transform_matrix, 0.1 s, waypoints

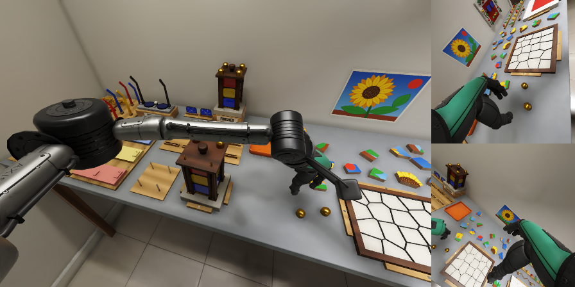R 408 -364 418, 1 0 -100, 100 -1 1, 96, tips 15 -12 123, 21 106 124, 4 106 125, -13 107 122, -28 104 102. L 429 -156 89, 0 0 -100, -58 81 0, 37, tips 15 -20 124, 24 -73 125, 6 -73 125, -10 -40 66, -21 -39 59. Base. Head 9 33. Camera 161 13 461, 72 13 -68, 15 -99 -3
right matrix: 0.009 1.000 0.006 0.408 1.000 -0.009 0.000 -0.364 0.000 0.006 -1.000 0.418; gripper: 0.096; thumb: 0.015 -0.012 0.123; index: 0.021 0.106 0.124; middle: 0.004 0.106 0.125; ring: -0.013 0.107 0.122; little: -0.028 0.104 0.102
left matrix: -0.812 -0.584 -0.002 0.429 -0.584 0.812 -0.003 -0.156 0.003 -0.002 -1.000 0.089; gripper: 0.037; thumb: 0.015 -0.020 0.124; index: 0.024 -0.073 0.125; middle: 0.006 -0.073 0.125; ring: -0.010 -0.040 0.066; little: -0.021 -0.039 0.059
base: 0.000 0.000 0.000
head: 0.151 0.581

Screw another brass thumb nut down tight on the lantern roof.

right matrix: 0.000 1.000 -0.001 0.408 1.000 0.000 0.000 -0.364 0.000 -0.001 -1.000 0.417
left matrix: -0.510 -0.860 0.006 0.412 -0.860 0.510 0.001 -0.169 -0.004 -0.005 -1.000 0.059; thumb: 0.016 -0.020 0.124
base: 0.001 0.001 0.000
